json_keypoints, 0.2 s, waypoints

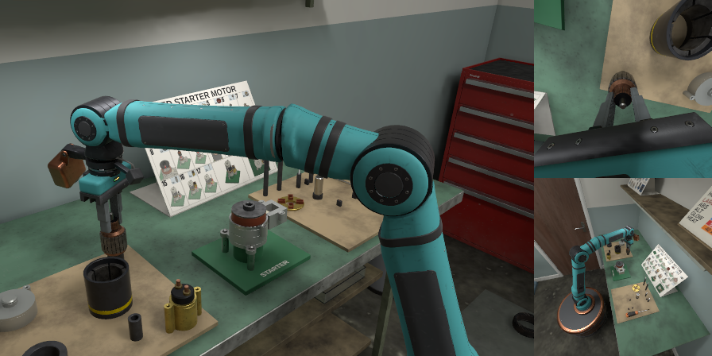R 777 219 115, 1 1 -100, -30 96 0, 27. Base. Camera 8 739 654, 52 -73 -44, -80 -59 4
{"arm": {"points": [776.1, 218.3, 234.7, 784.0, 196.2, 114.6, 770.0, 241.6, 114.8]}, "base": [0.0, 0.0, 0.000]}

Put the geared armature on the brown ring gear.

{"arm": {"points": [777.3, 219.9, 261.4, 782.0, 202.3, 141.4, 771.5, 236.4, 141.3]}, "base": [-0.4, -0.4, 0.000]}
